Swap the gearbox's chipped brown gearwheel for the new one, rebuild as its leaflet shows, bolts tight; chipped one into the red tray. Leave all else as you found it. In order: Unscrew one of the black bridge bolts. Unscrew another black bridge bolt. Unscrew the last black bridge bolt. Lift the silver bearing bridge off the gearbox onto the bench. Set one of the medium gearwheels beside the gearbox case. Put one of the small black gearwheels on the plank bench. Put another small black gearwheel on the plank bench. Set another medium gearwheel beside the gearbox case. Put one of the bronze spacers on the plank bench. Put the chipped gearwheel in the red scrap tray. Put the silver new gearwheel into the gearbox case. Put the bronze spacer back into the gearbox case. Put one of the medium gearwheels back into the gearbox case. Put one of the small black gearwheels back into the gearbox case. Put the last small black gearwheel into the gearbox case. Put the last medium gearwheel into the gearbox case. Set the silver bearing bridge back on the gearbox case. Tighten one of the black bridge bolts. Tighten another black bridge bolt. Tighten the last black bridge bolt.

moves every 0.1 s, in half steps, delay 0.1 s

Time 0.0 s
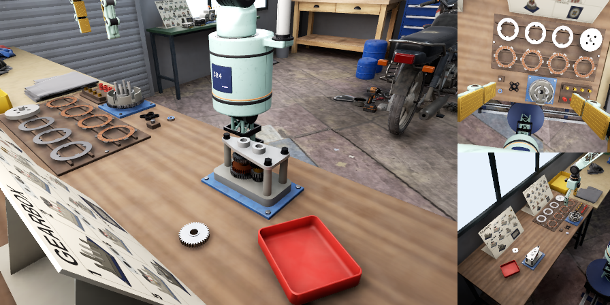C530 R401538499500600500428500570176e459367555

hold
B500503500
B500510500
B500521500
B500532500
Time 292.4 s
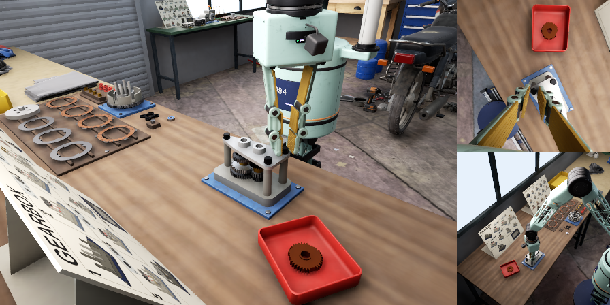C530 R528574383500600500404500473022e544389444

R500500500500416500500
R500500500500416500500
R500500500500414500500
R500500500500414500500
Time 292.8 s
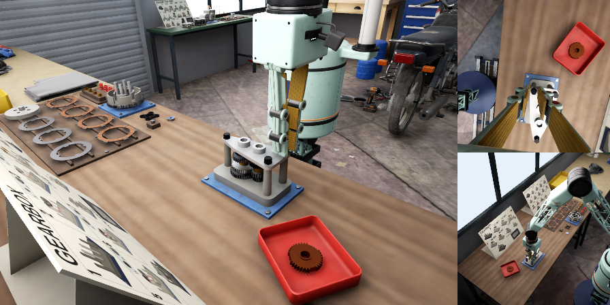C530 R528574383500600500437500423022e544389444

R500500500500414500500
R500500500500414500500
R500500500500416500500
R500500500500416500500
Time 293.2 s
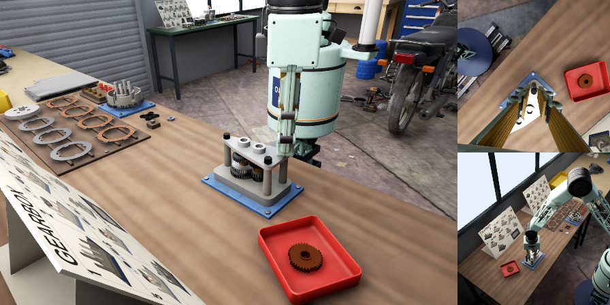C530 R528574383500600500494500400022e544389444

R500500500500414500500
R500500500500414500500
R500500500500414500500
R500500500500414500500
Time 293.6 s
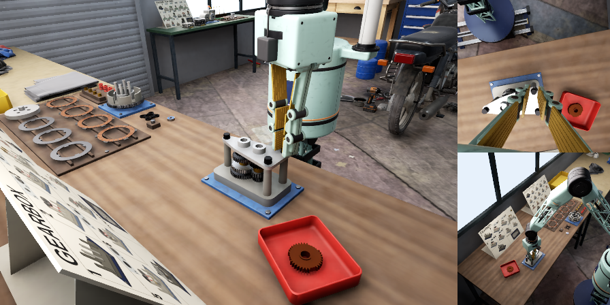C530 R528574383500600500553500415022e544389444

R500500500500430500500
R500500500500464500500
R500500500500490500500
hold
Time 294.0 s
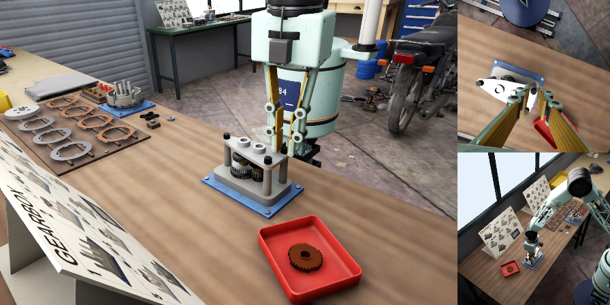C530 R528574383500600500586500449022e544389444

R500500500500500500478
hold
hold
hold
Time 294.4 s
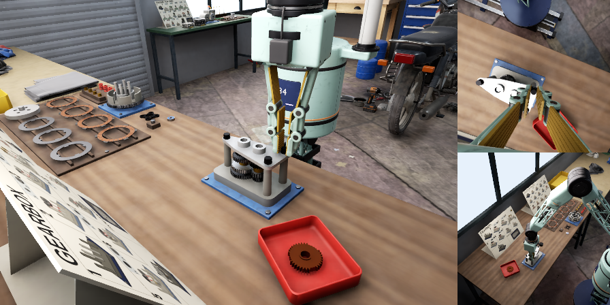C530 R528574383500600500586500449012e544389444

hold
hold
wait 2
R500500500500536500500
R500500500500570500500
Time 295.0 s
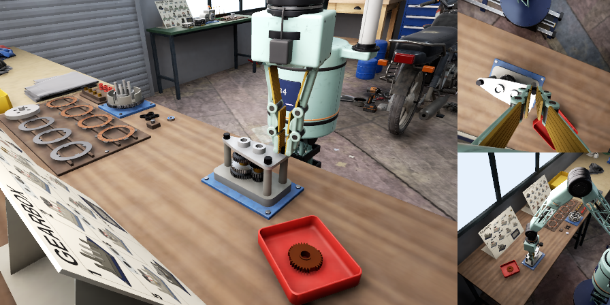C530 R528574383500600500585500448012e544390444

R500500500500586500500
R500500500500584500500
R500500500500586500500
R500500500500586500500
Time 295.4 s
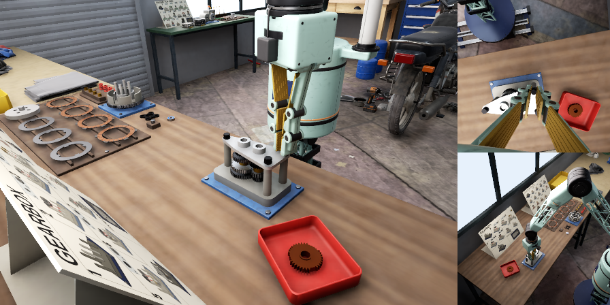C530 R528574383500600500540500408012e544390444

R500500500500586500500
R500500500500584500500
R500500500500586500500
R500500500500586500500
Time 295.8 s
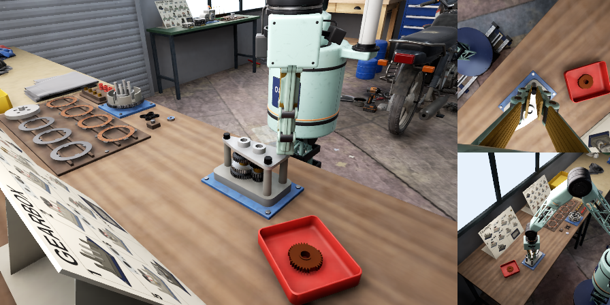C530 R528574383500600500479500402012e544390444

R500500500500586500500
R500500500500584500500
R500500500500584500500
R500500500500586500500
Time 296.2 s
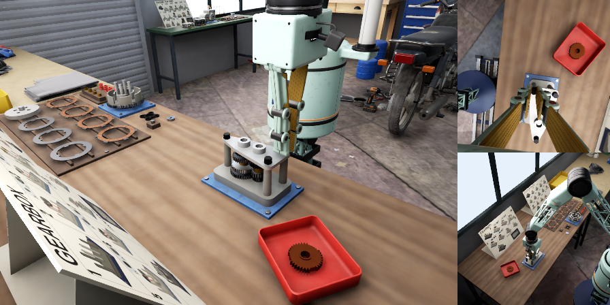C530 R528574383500600500426500432012e544390444

R500500500500586500500
R500500500500586500500
R500500500500586500500
R500500500500586500500
